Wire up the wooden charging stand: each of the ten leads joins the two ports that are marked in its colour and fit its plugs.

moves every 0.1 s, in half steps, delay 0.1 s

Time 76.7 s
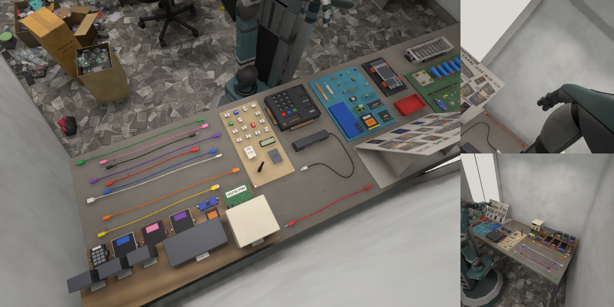C568 R568620405524588458535452419096t515488623i521606624m504606625e526669482

hold
E493502
E474507
E446515
E415523
E386531
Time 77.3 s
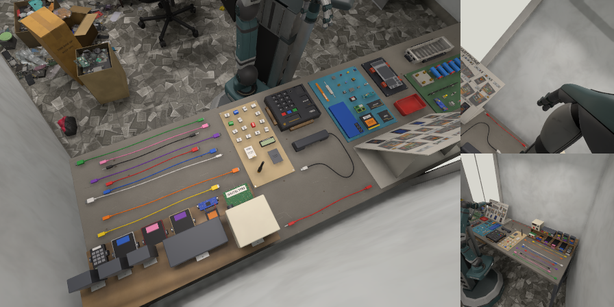C568 R568620405524588458534452419096t515488623i521606624m504606625e526669482

E363537
E346541
E338544
E338544
E347541
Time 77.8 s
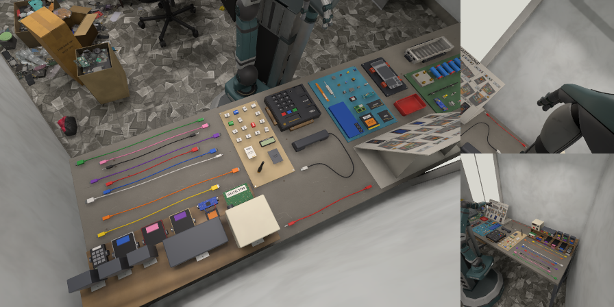C568 R568620405524588458534452419096t515488623i521606624m504606625e526669482

E364537
E388530
E417522
E450513
hold
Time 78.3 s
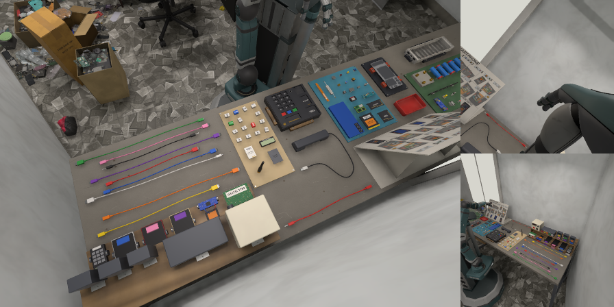C568 R568620405524588458534452419096t515488623i521606624m504606625e526669482

hold
hold
hold
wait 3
B500500504
B500500513
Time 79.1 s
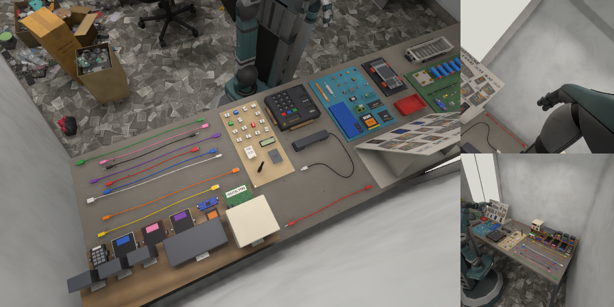C568 R568620405524588458535452419096t515488623i521606624m504606625e526669482

B500500524
B500500534
B500500542
B500500550
B500500558
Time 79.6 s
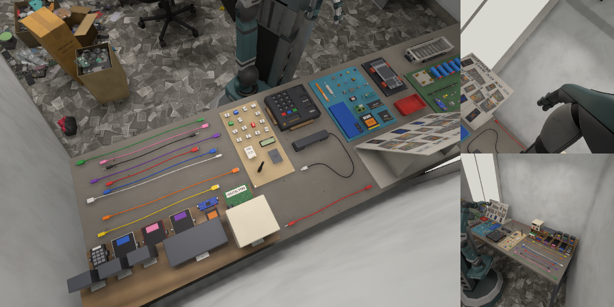C568 R577620409529588462545452425096t515488623i521606624m504606625e525669480

B500500565
R502500502 B500500570
B500500574
B500500577
R500500500500500500500 B500500579
